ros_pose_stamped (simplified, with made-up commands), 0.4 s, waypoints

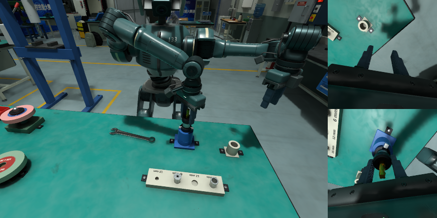R 392 150 144, -1 0 -100, -78 -62 0, 40. L 381 431 234, 0 0 -100, -55 84 0, 44. Base. Camera 864 106 515, -81 -9 -58, -12 99 1
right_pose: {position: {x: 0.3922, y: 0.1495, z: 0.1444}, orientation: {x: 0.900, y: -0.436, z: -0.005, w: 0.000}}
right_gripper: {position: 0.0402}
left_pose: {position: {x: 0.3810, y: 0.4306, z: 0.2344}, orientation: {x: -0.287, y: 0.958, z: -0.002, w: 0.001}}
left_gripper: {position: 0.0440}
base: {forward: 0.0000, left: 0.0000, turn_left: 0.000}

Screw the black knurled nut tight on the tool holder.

right_pose: {position: {x: 0.3925, y: 0.1495, z: 0.1426}, orientation: {x: 0.822, y: -0.569, z: -0.005, w: 0.000}}
right_gripper: {position: 0.0514}
left_pose: {position: {x: 0.3813, y: 0.4306, z: 0.2342}, orientation: {x: -0.287, y: 0.958, z: -0.002, w: 0.001}}
base: {forward: -0.0002, left: -0.0001, turn_left: 0.000}
